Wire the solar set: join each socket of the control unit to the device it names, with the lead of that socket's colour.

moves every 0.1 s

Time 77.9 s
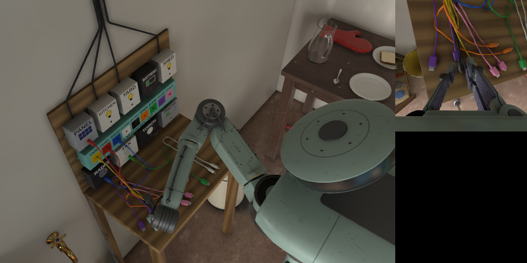C550 R464799407482584551577480561023e507727457

hold
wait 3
R497507503503494497500
R495514506505490494500
R495518508505491494500
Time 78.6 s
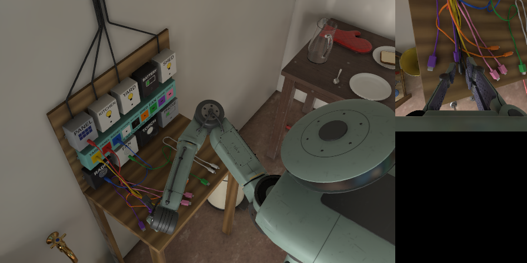C550 R463802408482583552572474565023e506728457

R497515509
R498509506
hold
hold
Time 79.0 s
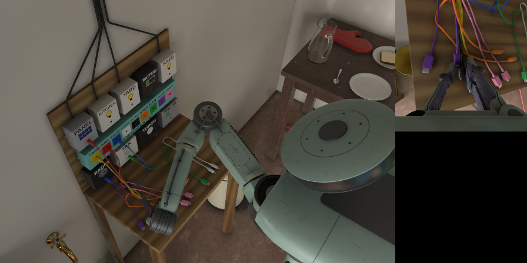C550 R462806410482583554569471567023e506730457

hold
hold
R500500501500500500477
hold
hold
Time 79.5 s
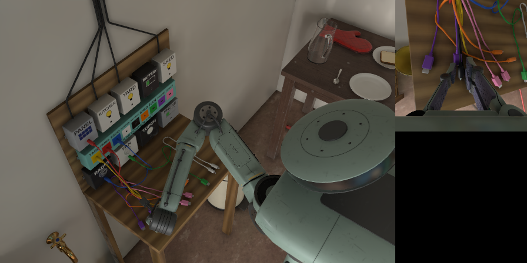C550 R462806410482583554569471567017e506730457

hold
hold
hold
hold
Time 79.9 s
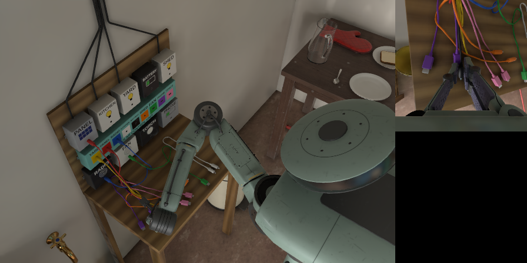C550 R462806410482583554569471567012e506730457

hold
hold
hold
R501491497
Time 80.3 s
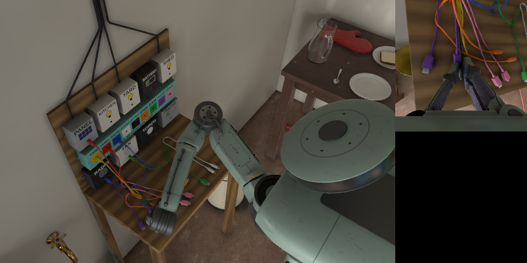C550 R462806410483583554569471567012e506730457

R502479494498500500500
R502466494489502497500
R501458498479507495500e535498519
R499458509476519495500e537501520
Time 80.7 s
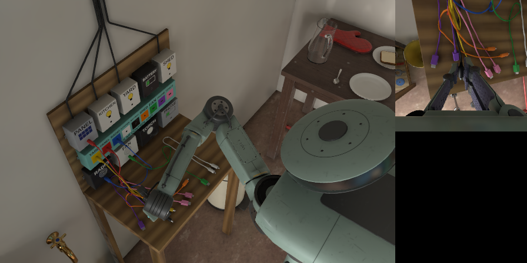C550 R462791409489592538572481566012e513728461

R498462520479531497500e531502515
R500472526485540498500e524500510
R502479528490545499500e522495507
R503483528492547500500e522493505
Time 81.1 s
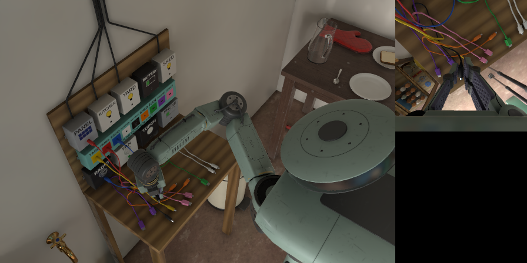C550 R462780419507598519597489520012e525727466

R504484528493547501500e526493506
R504485530493548503500e529494506
R503484529494547504500e531493505
R503484528495546505500e532493504
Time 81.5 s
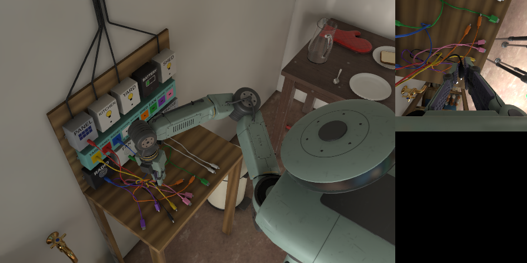C550 R464774431510599502589492456012e536725469

R503484529495547506500e534491502
R503484529496546507500e534490500
R502484529498546507500e531498502
R502484529499547507500e528503503
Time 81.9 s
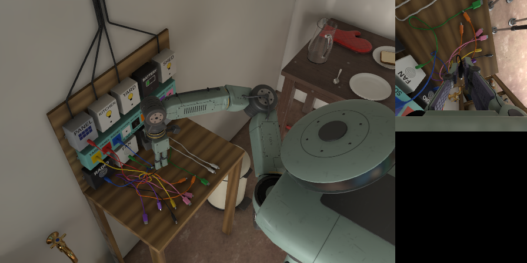C550 R465767443499600494544495410012e550722469

R502485529500546507500e527501501
R503485530501547508500e524501500
R502484531503547508500e522496497
R501485532504546507500e514498498
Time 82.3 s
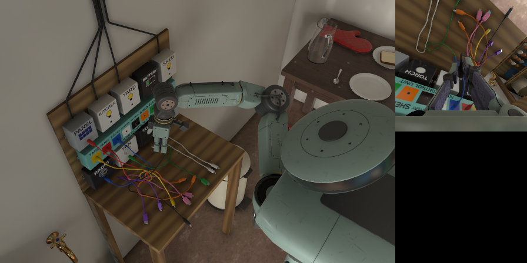C550 R466762453487599499488498401012e560723470

R497486533504544506500e506495497
R486495534503534505500
R476505534503521502500e479506504
R469512531502510501500e469517508
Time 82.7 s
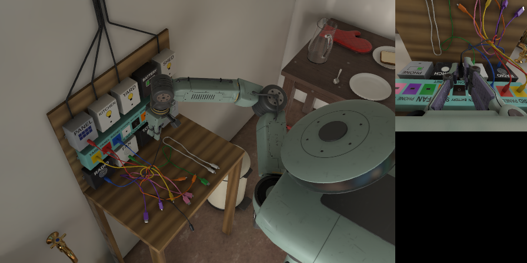C550 R461759467483598511443500418012e557722470

R469514526
R474511520
R479507515
R488503508
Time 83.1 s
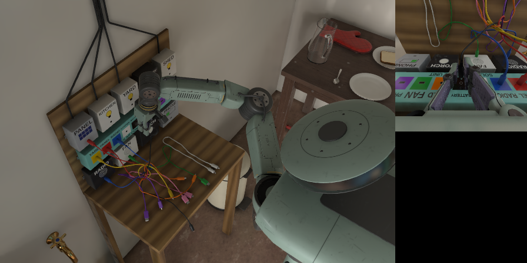C550 R449764477484598512440500420012e547727471

hold
hold
hold
hold
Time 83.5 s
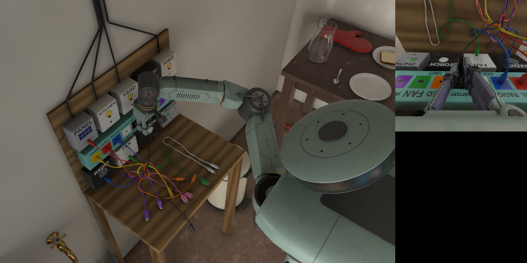C550 R449764477483598513440500420012e546728471

hold
hold
hold
hold
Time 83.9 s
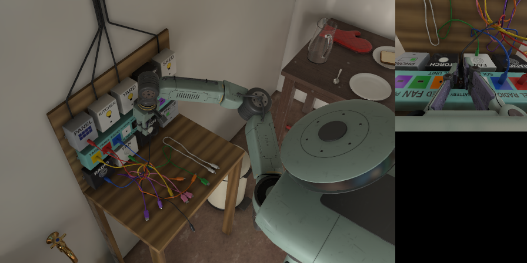C550 R449764477483598512441500420012e546728471

R499500500500501499500
R497499501499502499500
R496498502499502499500
R496499503
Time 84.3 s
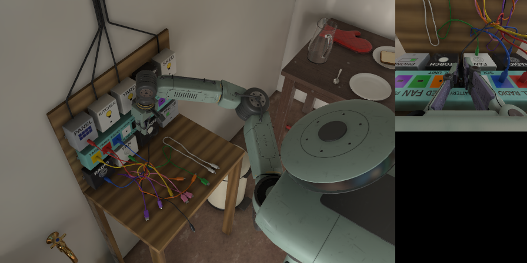C550 R448763477485598512439500421012e544727471

R496500504
R496500504
R496500504
R496500503500500500500
